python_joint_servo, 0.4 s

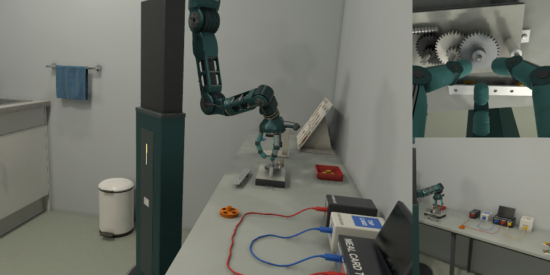R joints 81 7 103 41 -105 102, 197 -324 106, -1 -1 -100, -99 -16 2, 26, tips 0 -21 152, 19 11 153, -18 11 152. Torso joints 782. Base. Camera -788 -1301 453, 56 80 -21, 83 -56 4
arm.servo_j([1.422, 0.124, 1.794, 0.712, -1.834, 1.782])
arm.gripper.move(0.026)
arm.move_thumb(0.000, -0.021, 0.152)
arm.move_index(0.019, 0.011, 0.153)
arm.move_middle(-0.018, 0.011, 0.152)
torso.move(0.782)
base.move(0.000, 0.000, 0.000)

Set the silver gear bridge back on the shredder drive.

arm.servo_j([1.635, -0.004, 1.877, 0.731, -1.926, 1.621])
arm.gripper.move(0.068)
arm.move_thumb(0.000, -0.042, 0.152)
arm.move_index(0.037, 0.021, 0.153)
arm.move_middle(-0.037, 0.021, 0.152)
